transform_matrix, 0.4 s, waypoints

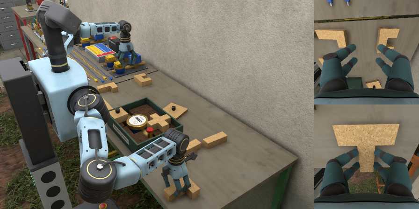R 269 -433 840, 0 0 -100, 0 -100 0, 31, tips 19 -24 130, 19 23 131, -19 23 131, -19 -23 131. L 546 442 960, 0 0 -100, 100 -6 0, 46, tips 19 31 131, 19 -31 131, -19 -31 131, -19 31 131. Base. Camera -166 -1022 1660, 45 72 -53, 84 -55 -3
right matrix: 1.000 -0.001 -0.002 0.269 -0.001 -1.000 0.001 -0.433 -0.002 -0.001 -1.000 0.840; gripper: 0.031; thumb: 0.019 -0.024 0.130; index: 0.019 0.023 0.131; middle: -0.019 0.023 0.131; ring: -0.019 -0.023 0.131
left matrix: 0.059 0.998 -0.001 0.546 0.998 -0.059 0.000 0.442 0.000 -0.001 -1.000 0.960; gripper: 0.046; thumb: 0.019 0.031 0.131; index: 0.019 -0.031 0.131; middle: -0.019 -0.031 0.131; ring: -0.019 0.031 0.131
base: 0.000 0.000 0.000

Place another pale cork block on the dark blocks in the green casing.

right matrix: 0.989 0.151 -0.002 0.286 0.151 -0.989 0.001 -0.392 -0.002 -0.001 -1.000 0.900; gripper: 0.016; thumb: 0.019 -0.008 0.125; index: 0.019 -0.003 0.120; middle: -0.019 -0.003 0.120; ring: -0.019 0.003 0.120
left thumb: 0.019 0.031 0.130; index: 0.019 -0.032 0.131
